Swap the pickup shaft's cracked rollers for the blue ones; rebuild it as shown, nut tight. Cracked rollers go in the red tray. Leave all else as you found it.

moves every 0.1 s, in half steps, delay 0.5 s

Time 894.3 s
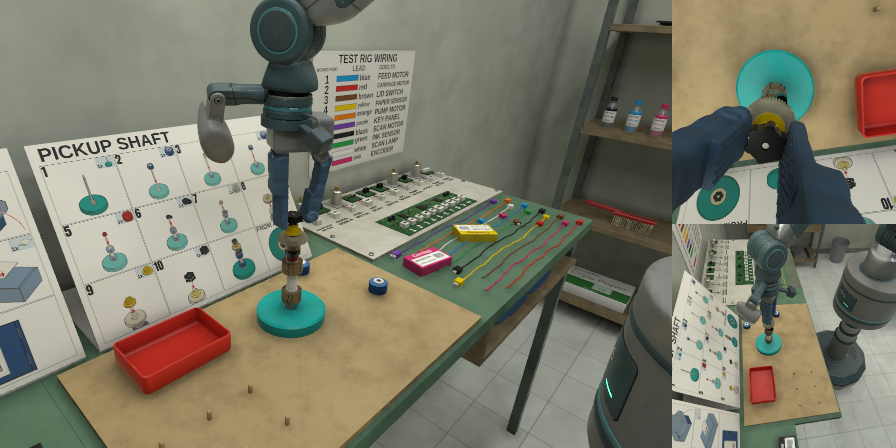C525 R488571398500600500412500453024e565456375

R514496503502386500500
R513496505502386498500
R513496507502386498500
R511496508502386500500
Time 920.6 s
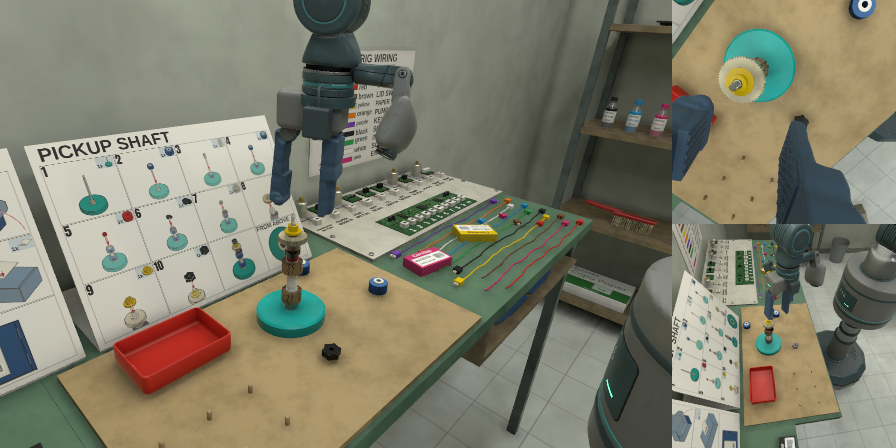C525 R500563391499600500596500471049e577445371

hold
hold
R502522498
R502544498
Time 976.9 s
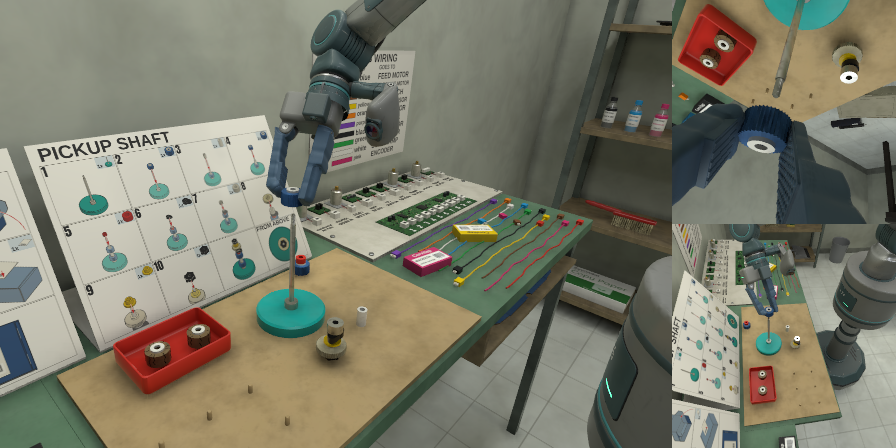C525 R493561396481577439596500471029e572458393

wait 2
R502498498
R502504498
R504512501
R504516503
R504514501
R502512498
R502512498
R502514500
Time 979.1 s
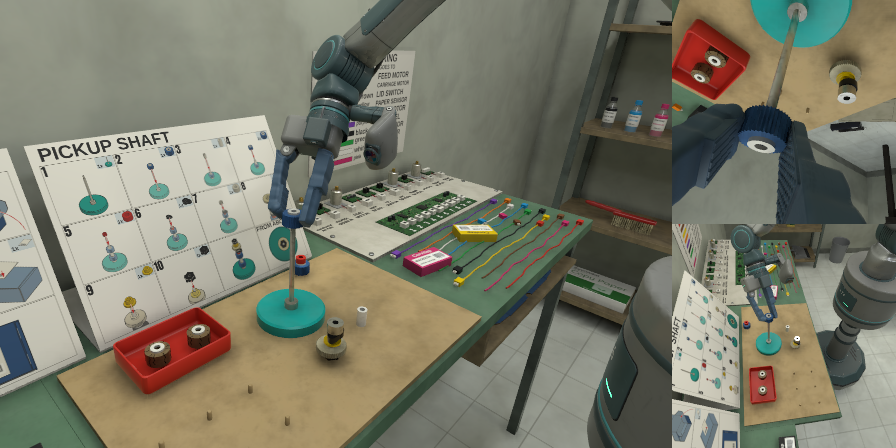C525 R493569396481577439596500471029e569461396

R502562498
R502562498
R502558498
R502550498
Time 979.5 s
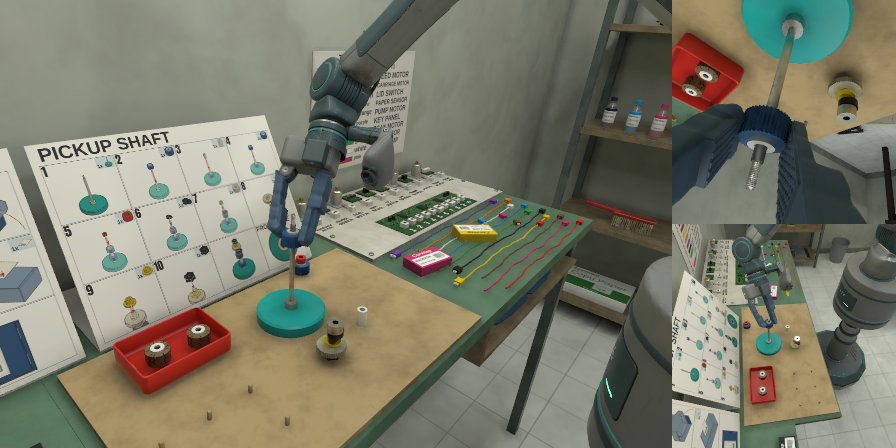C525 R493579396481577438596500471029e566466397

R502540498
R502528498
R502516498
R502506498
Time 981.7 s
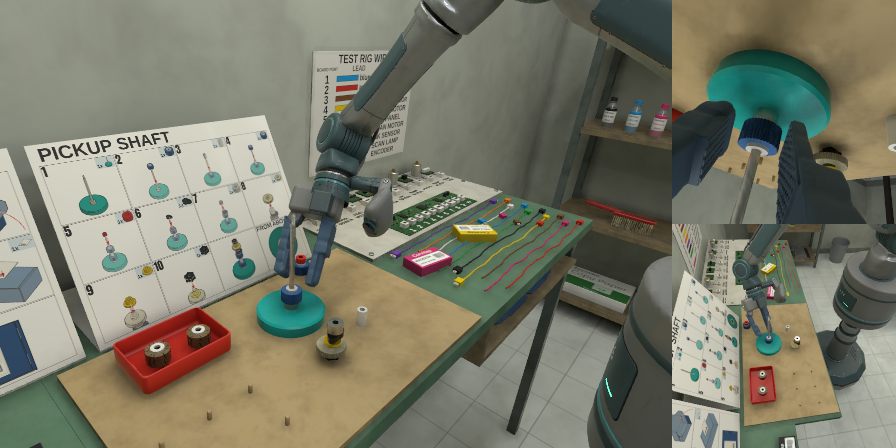C525 R496599405481577439596500471035e561480407

R553504460
R537512471
R522512482
hold
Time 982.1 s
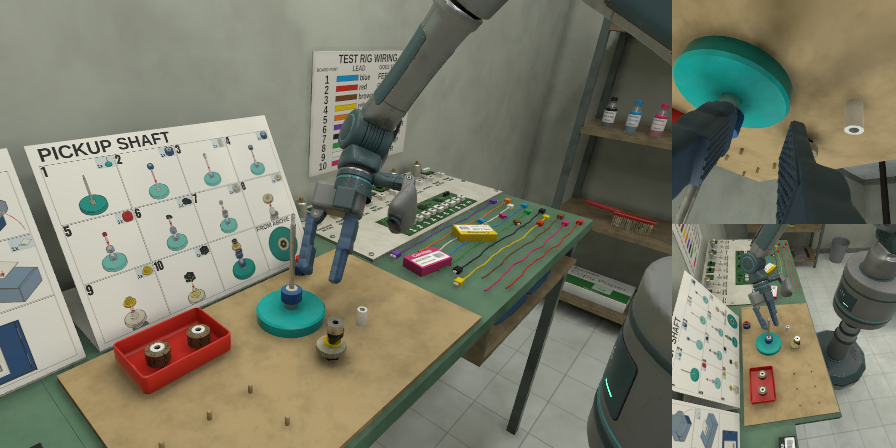C525 R505597403481576439595500470034e566472406

hold
R502498498
hold
R502508498500500500493
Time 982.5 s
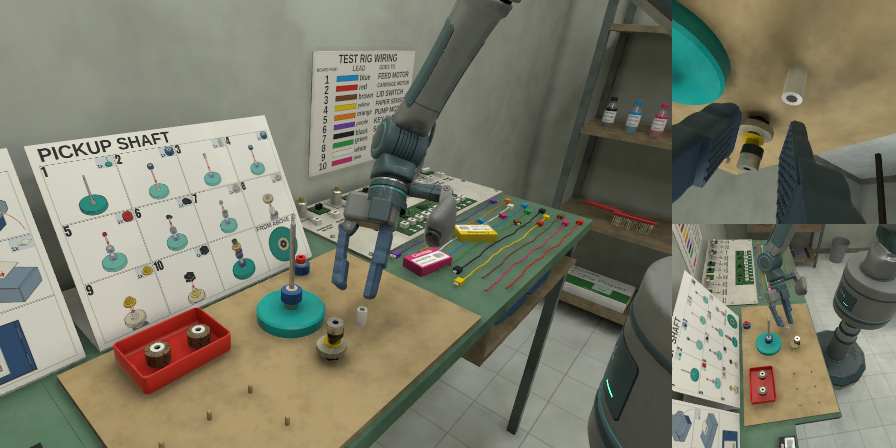C525 R519598394480577439595501470031e570467404

R500526498
R500536498
R502534500
R502526500
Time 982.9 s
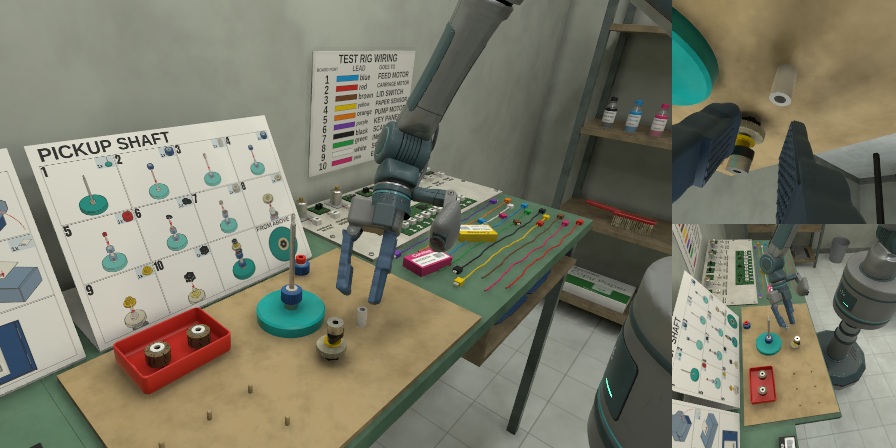C525 R520599393481577439595500470031e569467404

R502518498
R500510498
R496502499
hold
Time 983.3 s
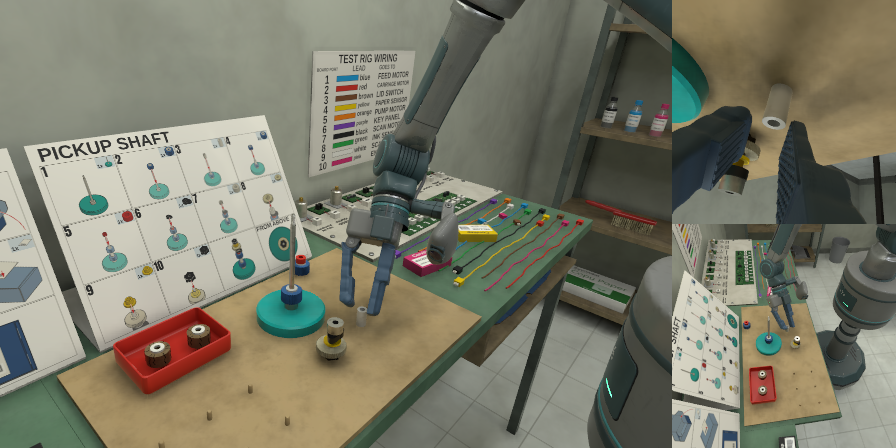C525 R520604393481576438596500470024e567471405

R498498500
hold
R502498498500500500485
hold
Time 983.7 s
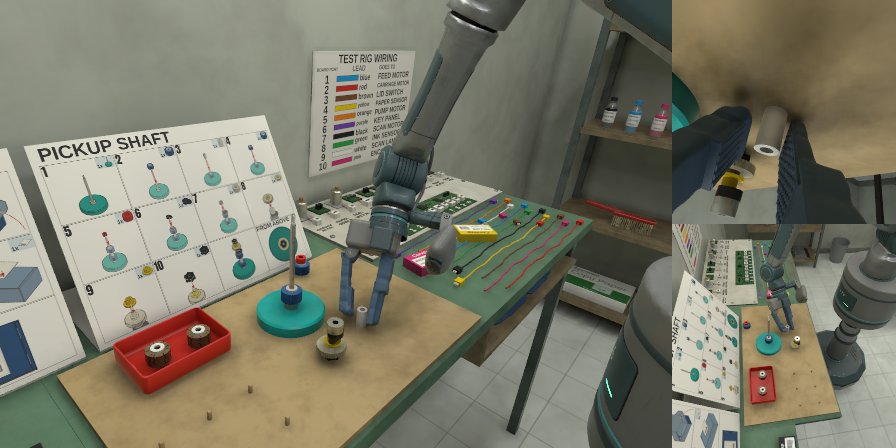C525 R520609393481576438596500470024e566474407

hold
hold
hold
hold
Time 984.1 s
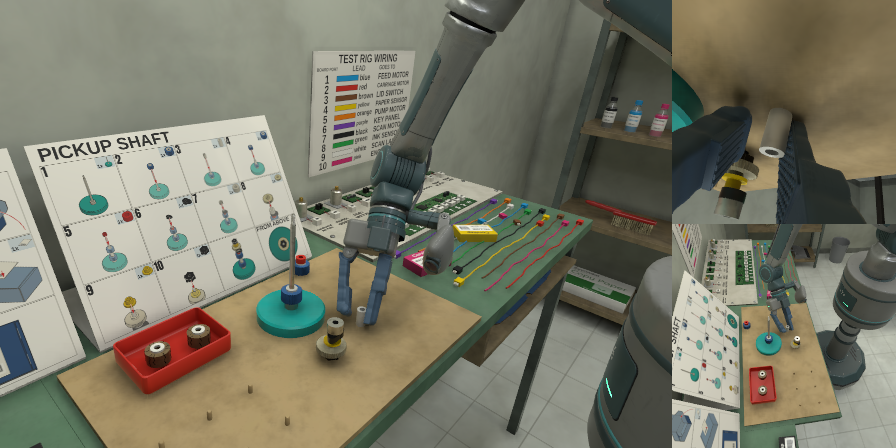C525 R519609393481576439595500470024e565475407

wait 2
R498472500
R492444500
R482422500
R467412501
R456406503
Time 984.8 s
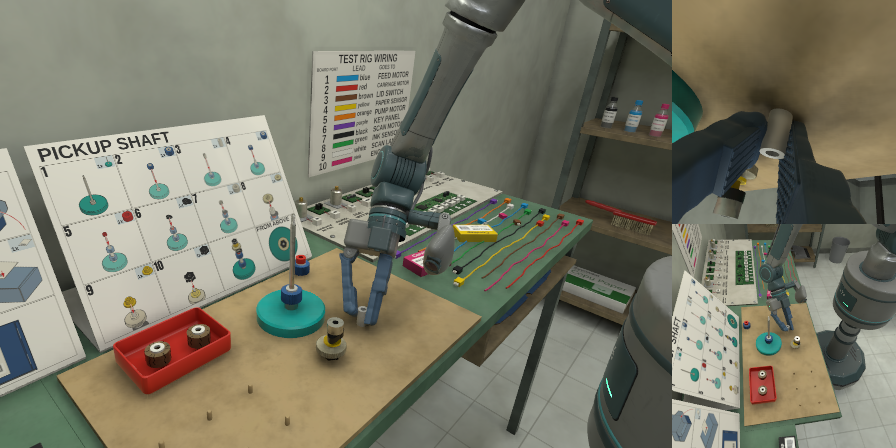C525 R519609393481576438596500470014e565474407

R454406503
R453408503
R448410504
R448416504
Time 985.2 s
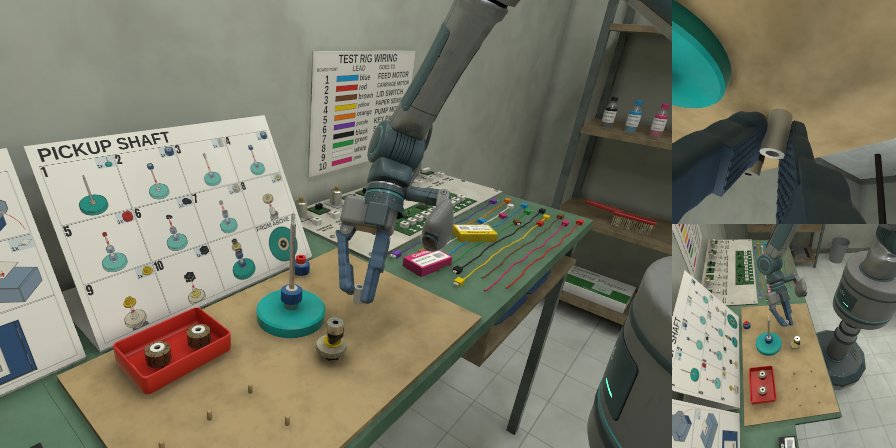C525 R516596393481577439595500470014e568468404

R453426503
R457440501
R463456503
R473478503
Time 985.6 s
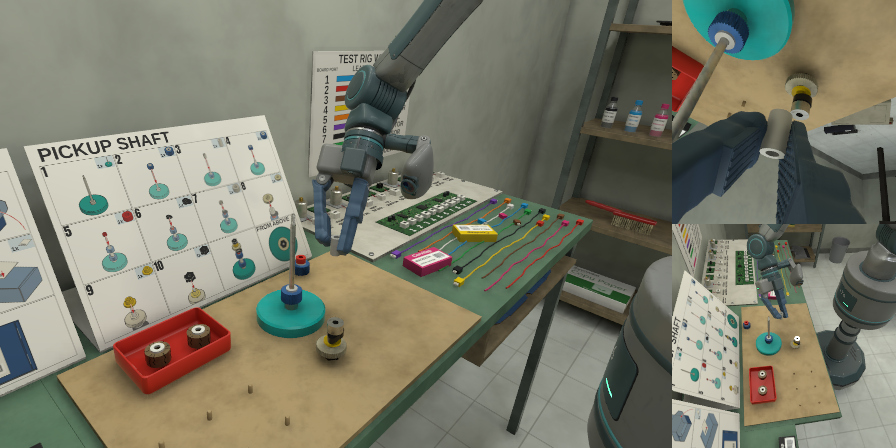C525 R507579394481577439596500470014e572459397

R482496500
R490500498
hold
hold
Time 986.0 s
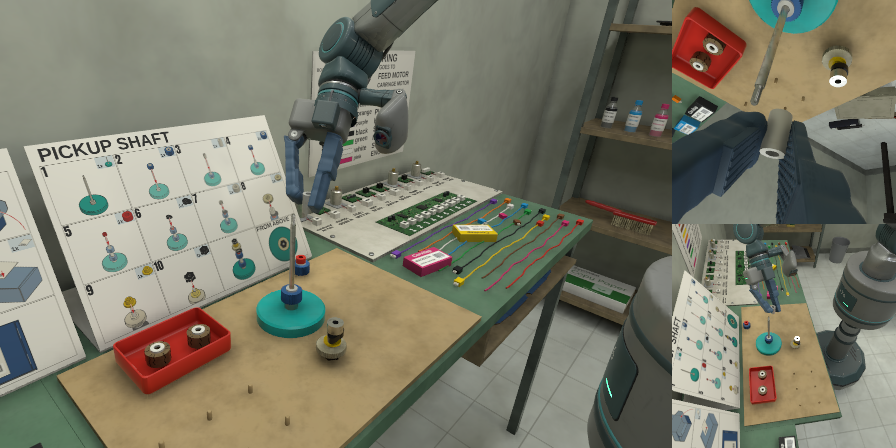C525 R495562396482577439596500471014e573457394

hold
R500506500
R500514500
R500514500
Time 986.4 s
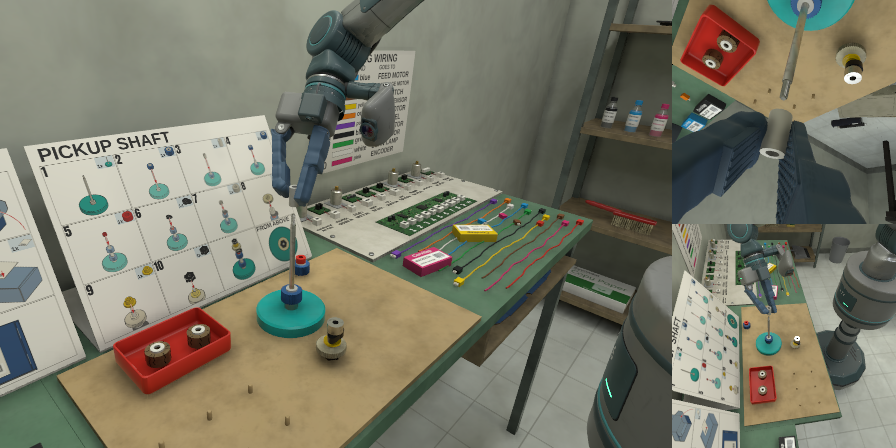C525 R491561396481577438596500471014e571459394

R502512500
R502512500
R502514498
R502514498
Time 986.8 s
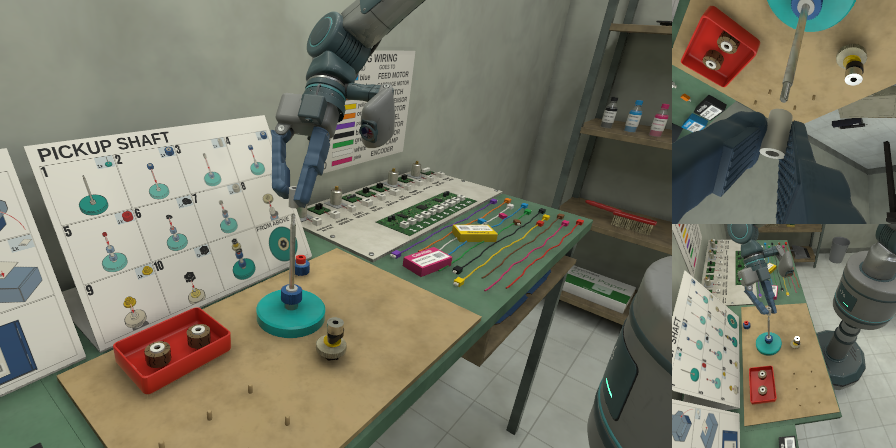C525 R491562396481577438596500470014e571459394

R502512498
R502510498
R502510498
hold
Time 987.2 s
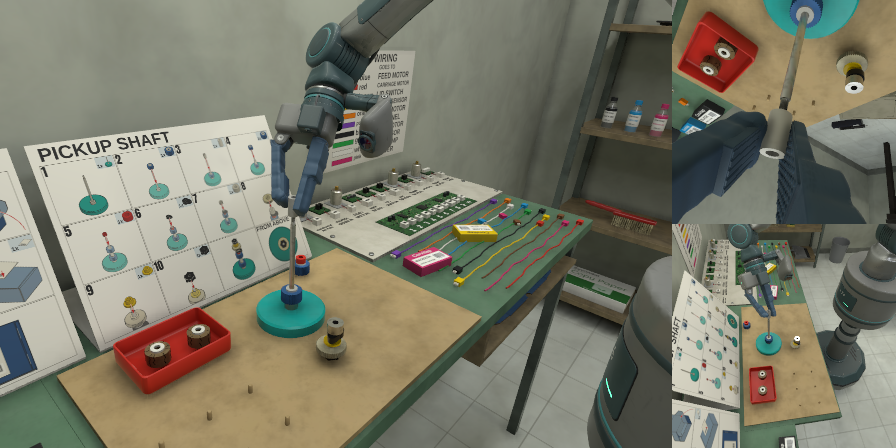C525 R491565396481576438596500471014e569461395

hold
hold
hold
R502520500
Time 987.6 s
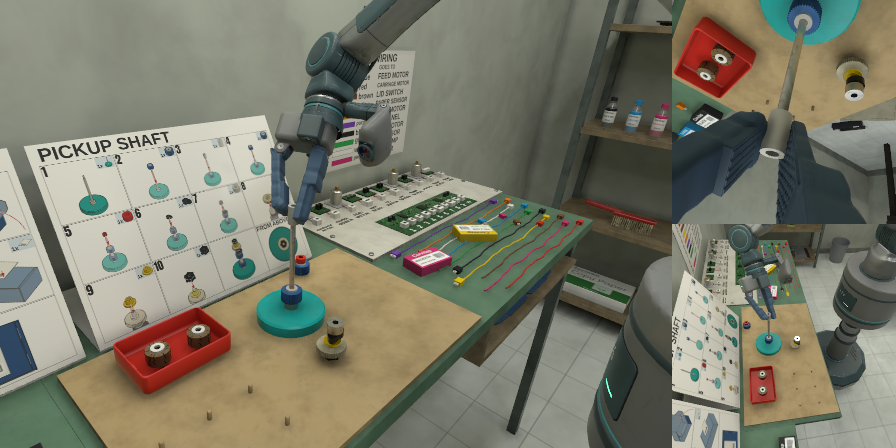C525 R491569396481577438596500470014e568462395

R502542500
R502558500
R502562498
R502562498
R502560498
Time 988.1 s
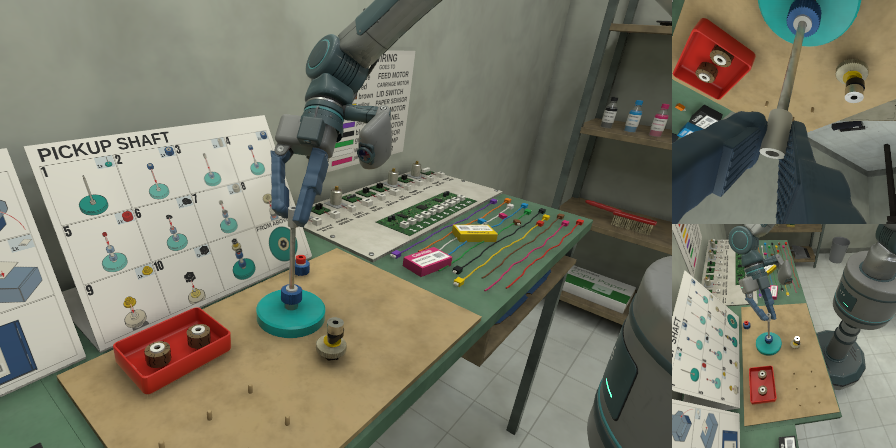C525 R491569396481577438596500470014e568462395

R502552500
R502542500
R502528500
R502518500
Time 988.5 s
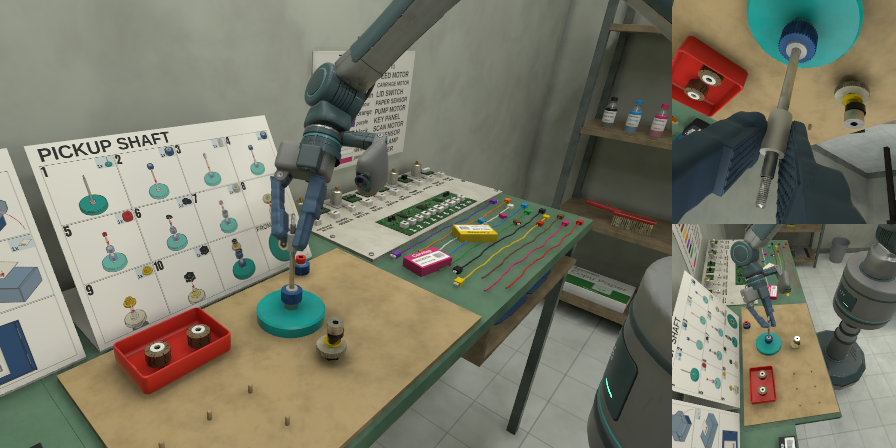C525 R491581396481576438596500471014e564469398

R502508498
hold
hold
R502498500500500500510
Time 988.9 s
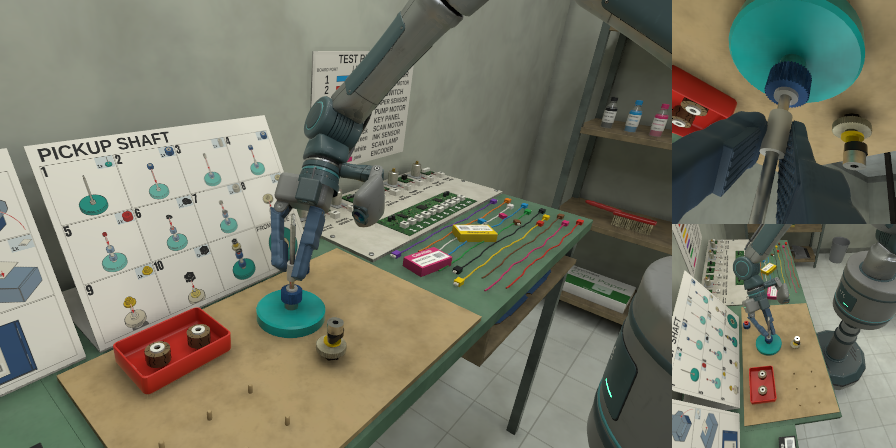C525 R491593396481576438596500471014e560476400

R502498500500500500506
hold
R502496498
hold
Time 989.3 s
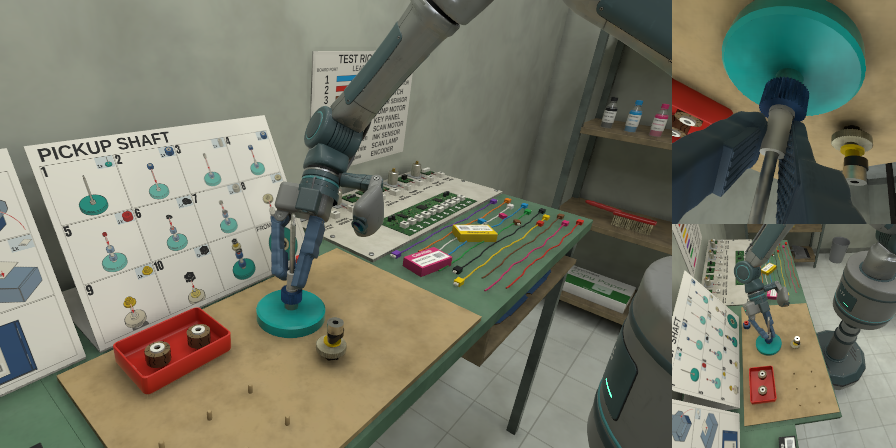C525 R491596396481577439596500470014e559477401

R504496501
R507494507
R512488529
R517482548
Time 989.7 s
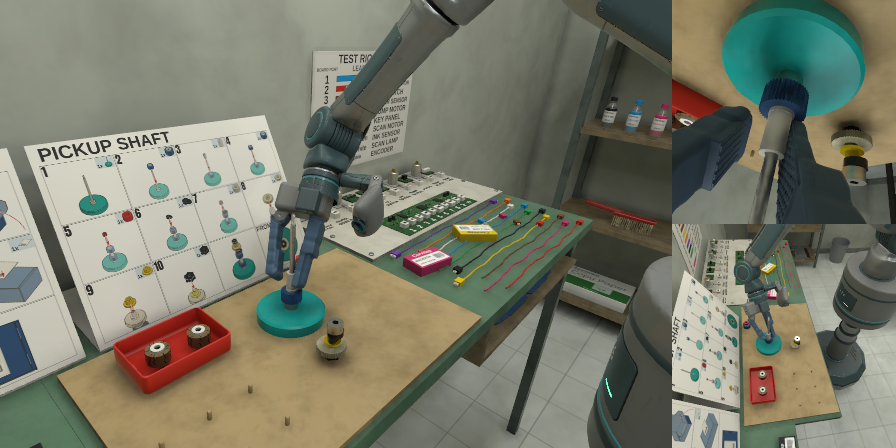C525 R491596396481577438596500470024e559478401

R517480555
R516482550502504500500
R506482542511530496500
R495480534518558489500
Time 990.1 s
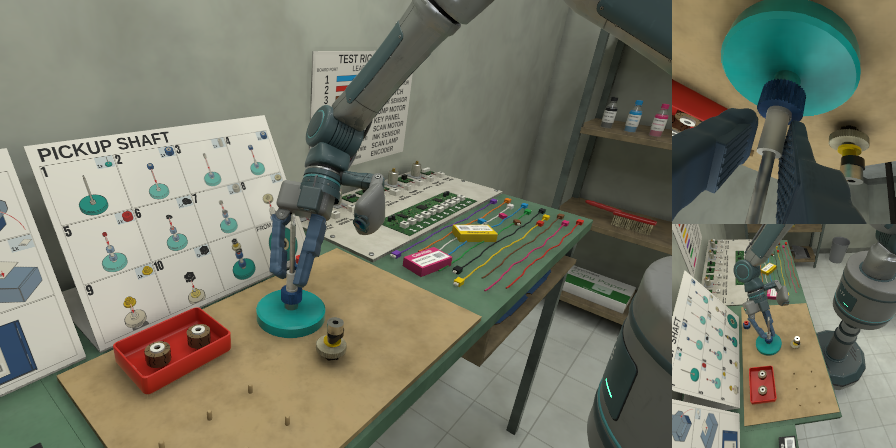C525 R492595397481577439596500470020e560477401

R492478531524576484500
R492480531526586481519
R492484527521582478500
R496486522515572478500
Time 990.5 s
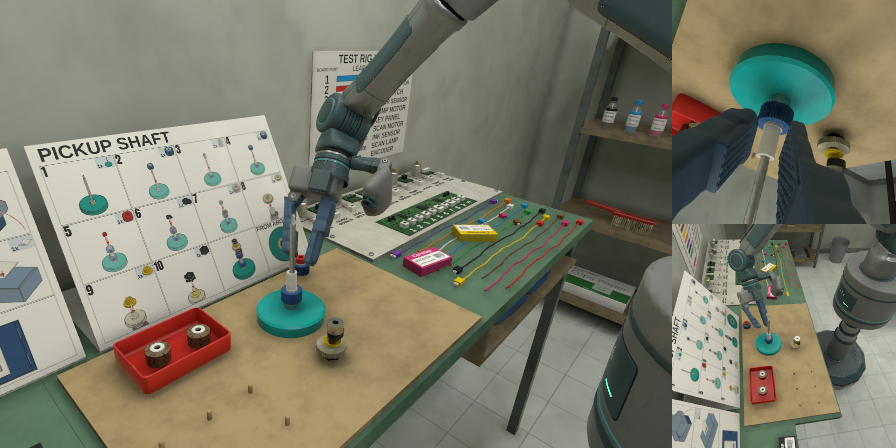C525 R495592409479577440594500466020e563477406

R496490520513566478500
R496490518509564477500
R497488516505564476500
R496490518503566476500
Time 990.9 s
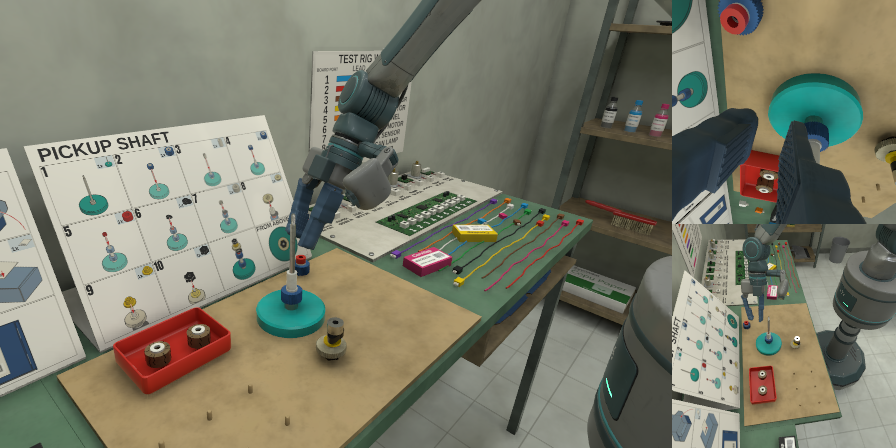C525 R493588416464589472560499420020e570462399

R498494520499572473500
R498496522495578473500
R495504525491576476500
R493518525490564480500
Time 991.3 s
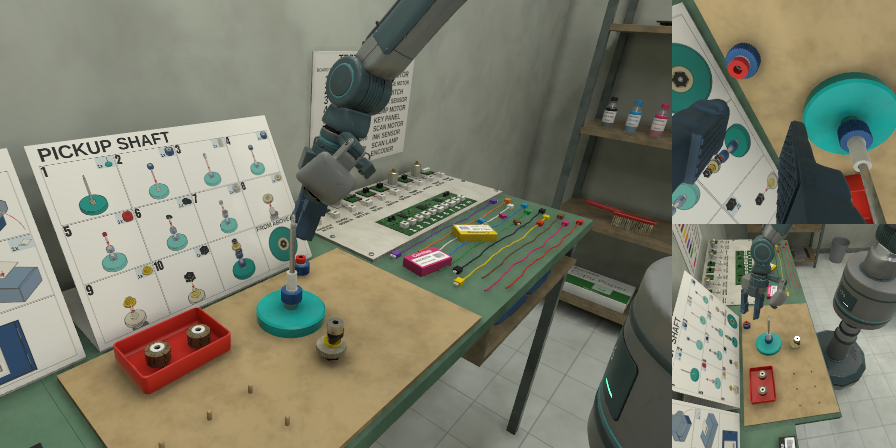C525 R493587420470595493519499402039e570458391

R493542523494536489500
R493558515
R496554507
R500540502
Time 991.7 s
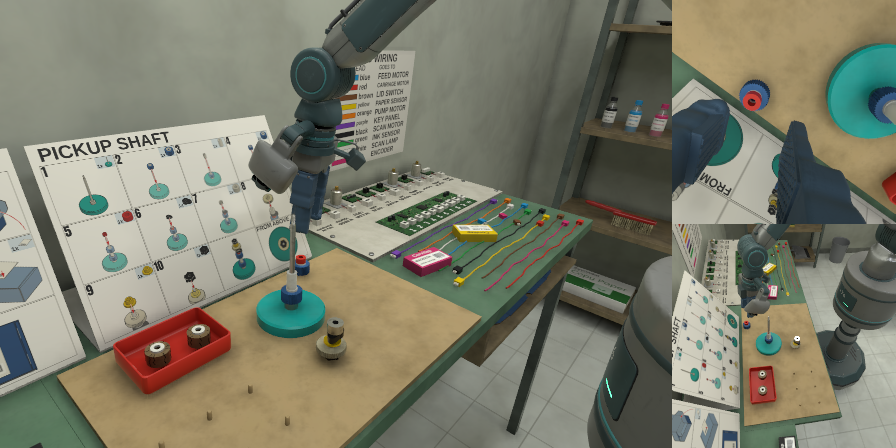C525 R491585426492600503459500409039e565462389

R502520500
hold
R502498500500500500500
hold
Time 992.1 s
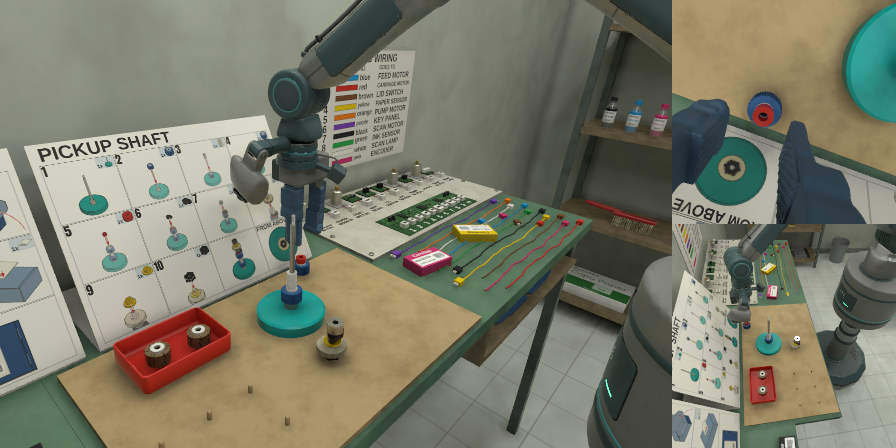C525 R489596430500600500439500420039e558473394

hold
R502520498
R502542498
R502548498
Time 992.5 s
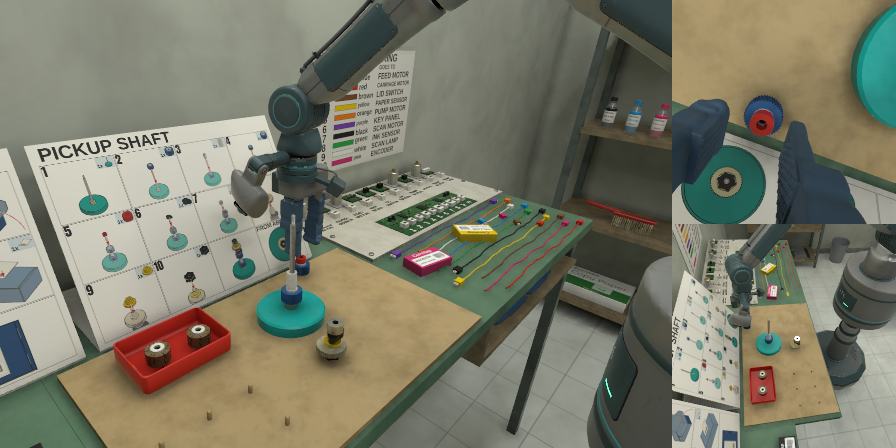C525 R489600430500600500440500420039e556477395

R502536498
R502524498
R502516500
R504508503
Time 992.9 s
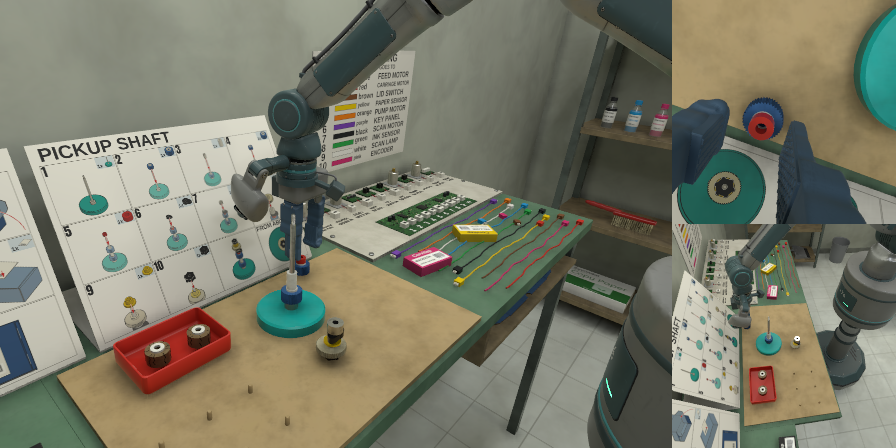C525 R490603430500600500440500420039e556478395

R505500503
hold
hold
hold
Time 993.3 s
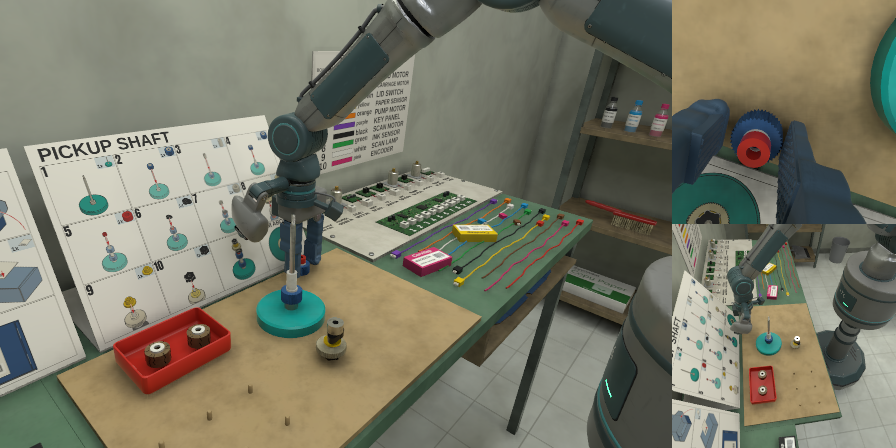C525 R489611430500600500440500420039e553483396

R502498500500500500485
hold
hold
hold
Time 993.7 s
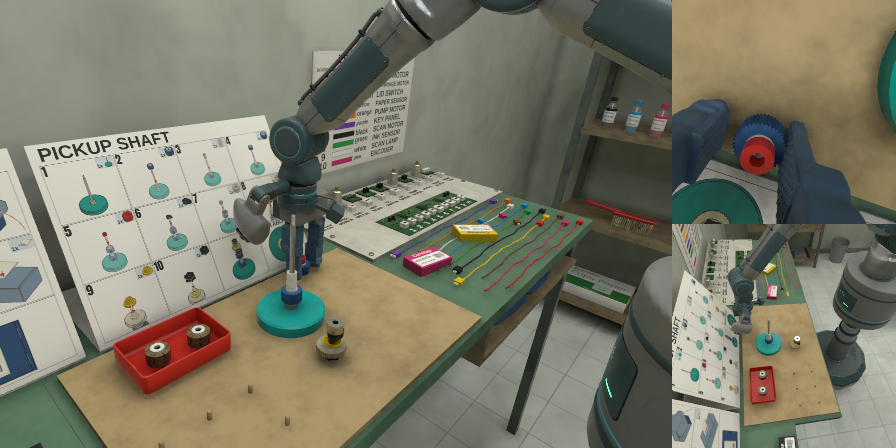C525 R490612431500600500440500420039e553484397

hold
hold
hold
hold
R502468498
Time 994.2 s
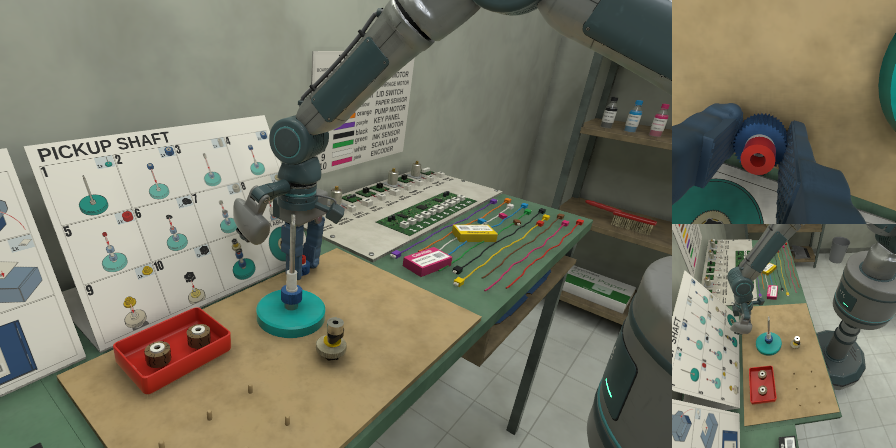C525 R490612431500600500440500420030e553484397

R503438496
R502412488
R503402476500496500500
R503400464500476500500
R505406456500452498500
R505422456500428498500
R504436458498410498500
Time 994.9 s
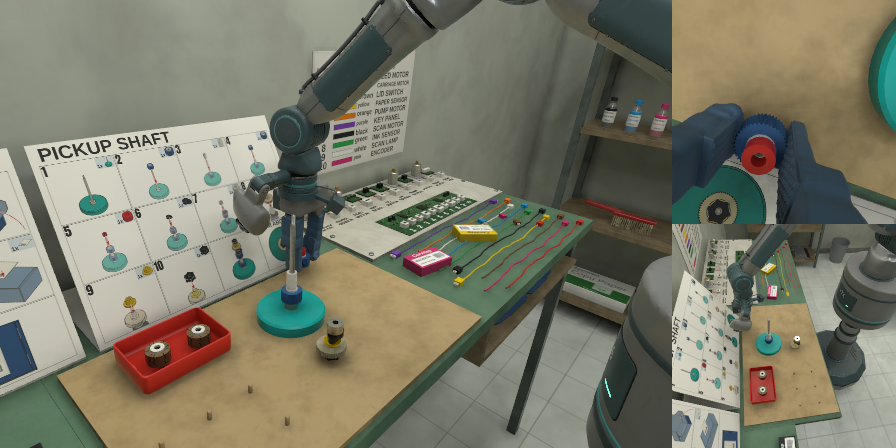C525 R490608431500600500440500420030e555480396

R504446460498404498500
R504452460500404498500
R504454458500404500500
R505456456500404500500
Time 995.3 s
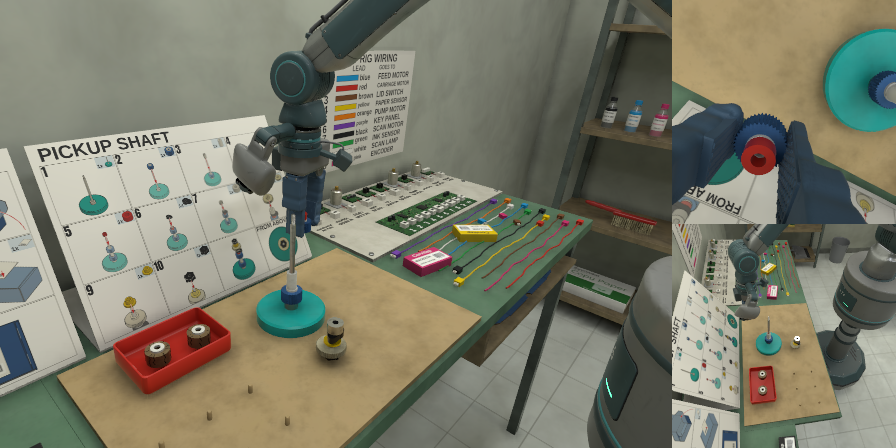C525 R490585424499600501455500410030e561466389

R507458455500406498500
R506460450500412498500
R504466448500424498500
R504474450500438500500
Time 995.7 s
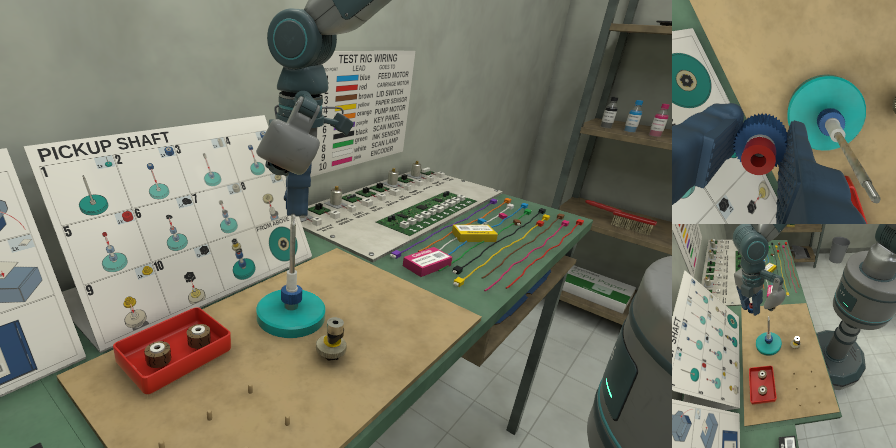C525 R491573415500600500525500403030e566458383

R504492460500464500500
R506506473498486500500
R505510487498496500500
hold
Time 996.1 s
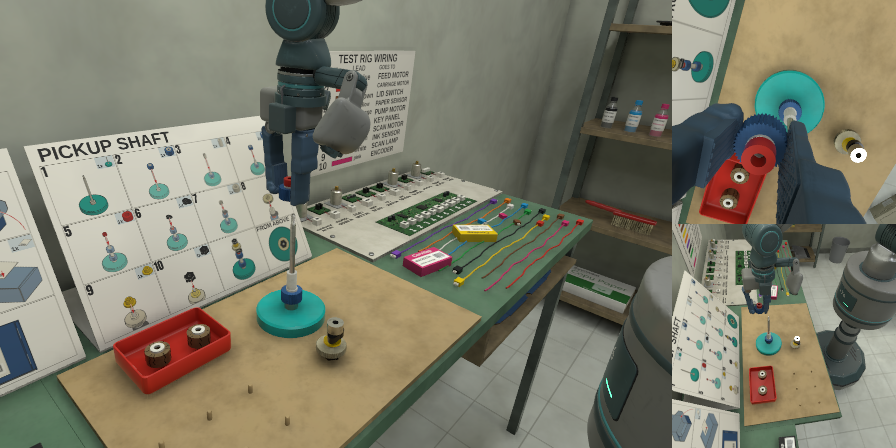C525 R491564405500600500582500443030e570452377

hold
hold
hold
R508502510
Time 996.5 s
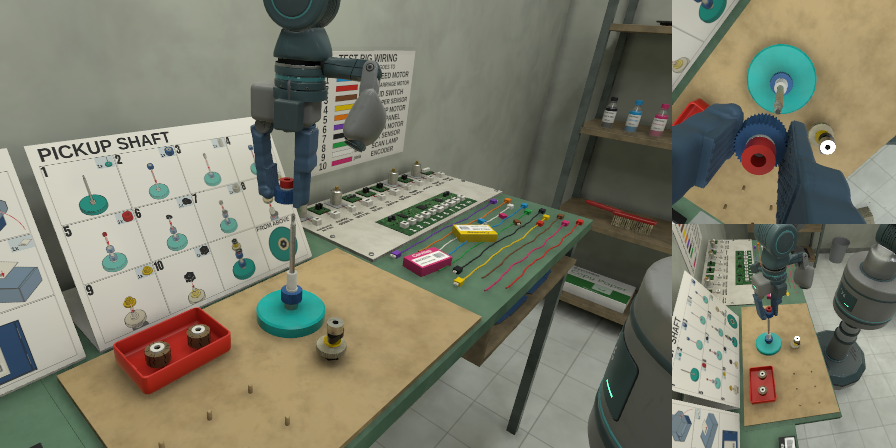C525 R492562396500600500595500470030e571450372

R513508517
R513510517
R510510512
R507510506
R506510501
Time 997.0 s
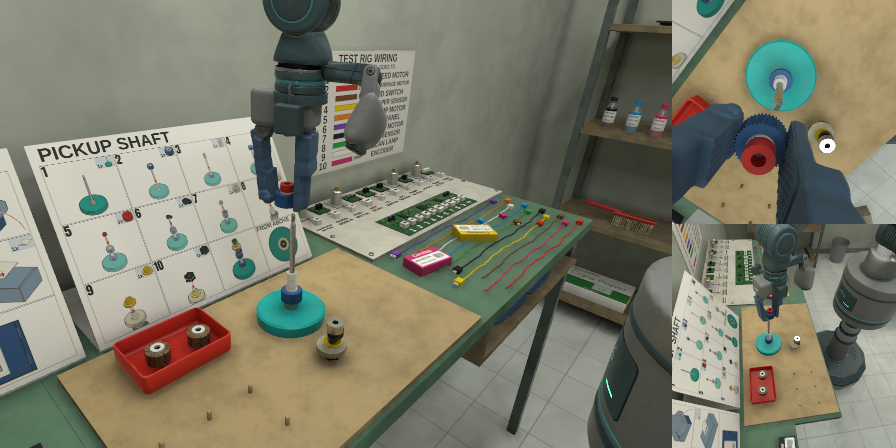C525 R492563395500600500596500470030e571450372

R504512501
R502512500
R500512500
R502512498
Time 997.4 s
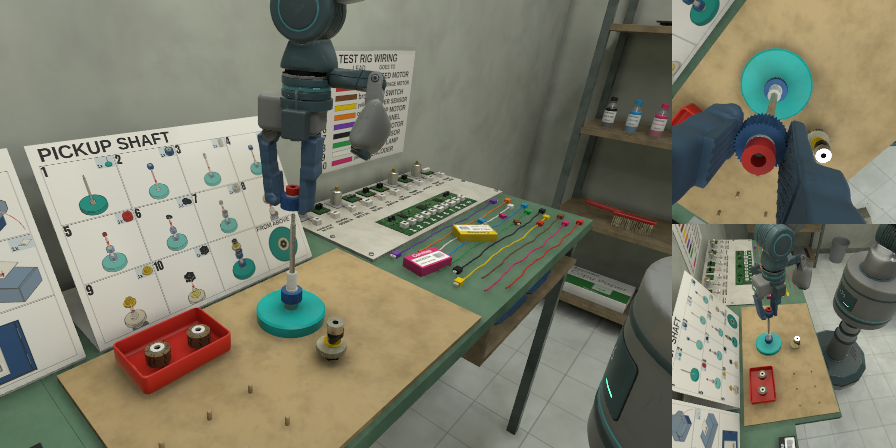C525 R494565398500600500595500470030e571450374

R502510498
R502508500
R502504500
hold
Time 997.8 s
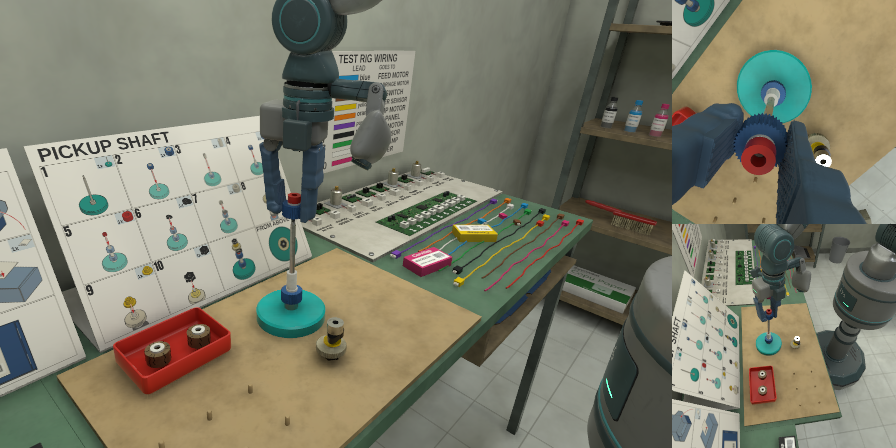C525 R494569399500600500595500470030e570451375

hold
hold
R504520501
R504544501
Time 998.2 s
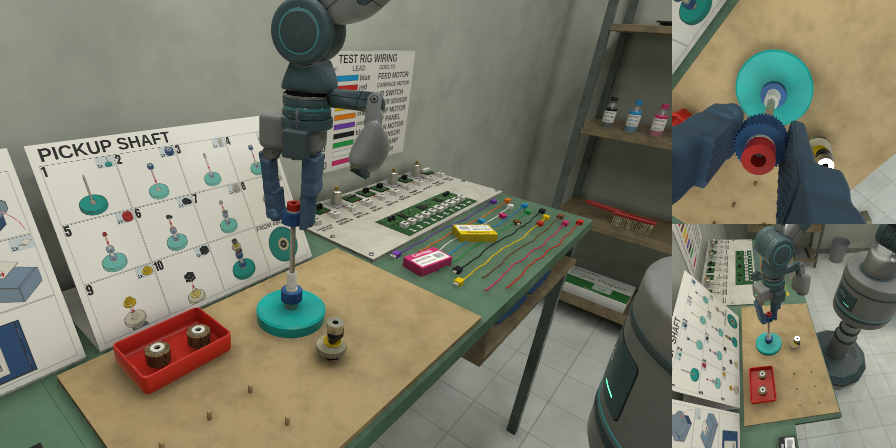C525 R494571399500600500595500470030e569452375

R502558500
R502560500
R502552500
R502540500
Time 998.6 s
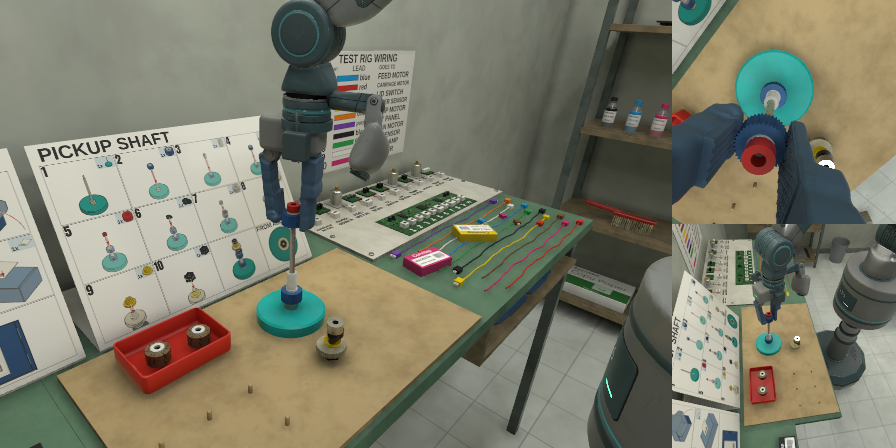C525 R494572399500600500595500470030e569453375

R504528501
R502518500
R502508500
hold
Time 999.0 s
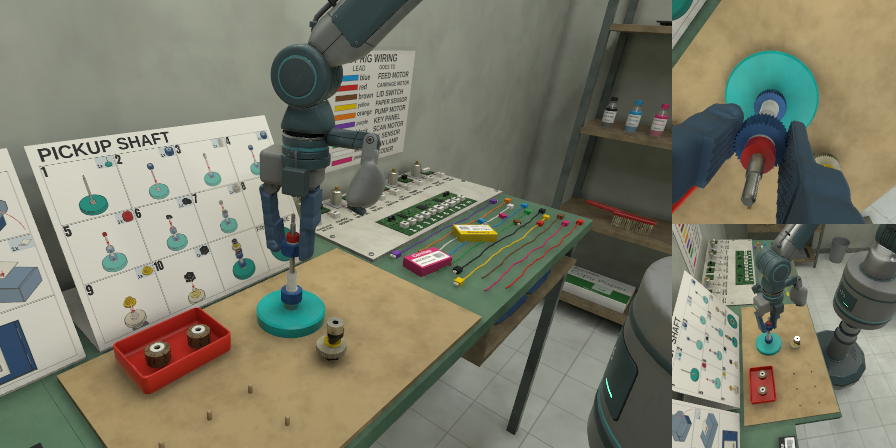C525 R494585399500600500595499470030e564458377

hold
R502498498500500500510
R502498498500500500506
hold
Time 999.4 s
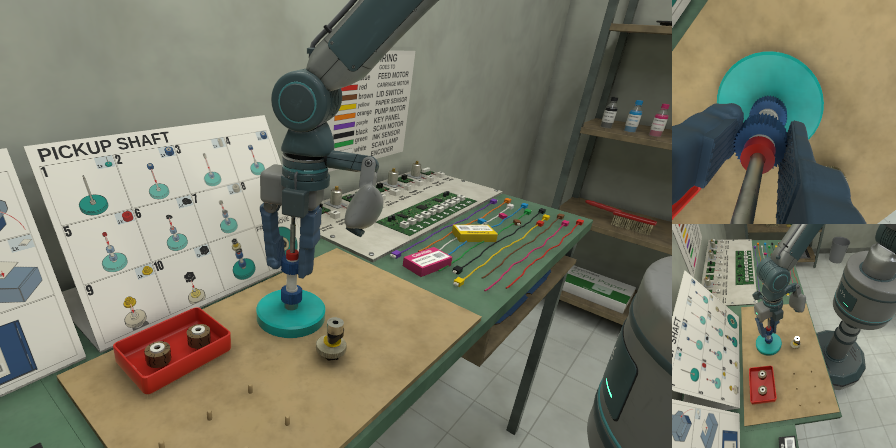C525 R494591399500600500595500470030e561461377

hold
R504494501
R506490501
R506474499
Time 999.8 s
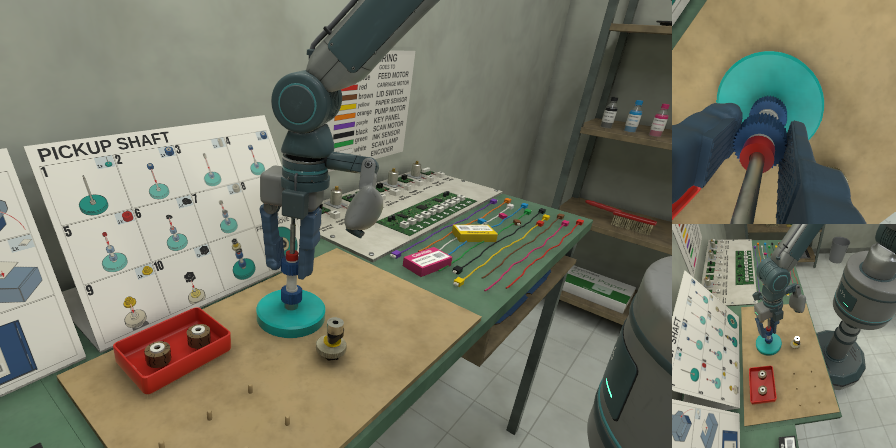C525 R494591399500600500595500470037e560462377

R504450499
R502424498
R502408500
R502406500
